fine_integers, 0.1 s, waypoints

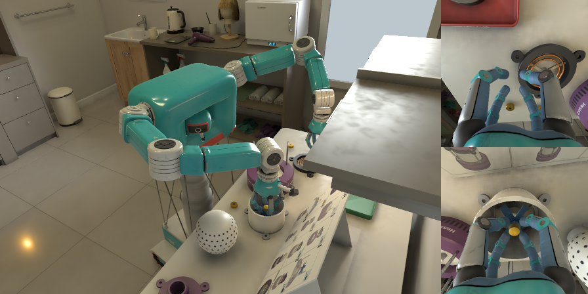R 530 -143 63, -1 0 -100, -65 -76 1, 28, tips 0 -21 123, 20 0 123, 0 21 123, -20 0 123. L 483 283 56, 1 -1 -100, 78 -63 1, 29, tips 0 21 123, 21 0 123, 0 -21 123, -21 0 123. Base. Camera 945 -754 783, -59 59 -55, 74 67 -6
52959,-14271,6291,29438,-10869,-125,2810,0,-2071,12271,2046,0,12278,0,2079,12265,-2030,0,12321,48268,28302,5585,28266,13501,60,2854,0,2105,12285,2129,0,12293,0,-2088,12303,-2103,0,12333,0,0,0

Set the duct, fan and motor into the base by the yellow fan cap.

52923,-14255,6331,29439,-10869,-128,2695,0,-1986,12282,1983,0,12294,0,1999,12290,-1825,0,12323,48250,28228,5671,28356,13535,-143,2870,0,2115,12285,2141,0,12289,0,-2099,12299,-2163,0,12294,39,0,4
